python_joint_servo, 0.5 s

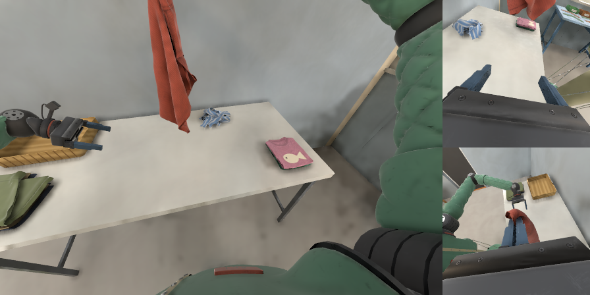R joints 113 42 -74 104 135 -63 -21, 650 2 1490, -1 82 -58, 100 1 0, 3. L joints 76 80 -81 114 144 -57 -75, 649 339 1051, 3 -88 -47, -100 -4 0, 101. Torso joints 666. Base. Head -12 45. Camera 141 -14 1427, 69 -15 -71, -21 -98 0
right.servo_j([1.976, 0.739, -1.298, 1.819, 2.353, -1.094, -0.363])
right.gripper.move(0.003)
left.servo_j([1.319, 1.393, -1.411, 1.987, 2.516, -0.988, -1.307])
left.gripper.move(0.101)
torso.move(0.666)
base.move(0.000, 0.000, 0.000)
head.move(-0.210, 0.786)

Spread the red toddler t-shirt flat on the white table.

right.gripper.move(0.001)
head.move(-0.178, 0.732)
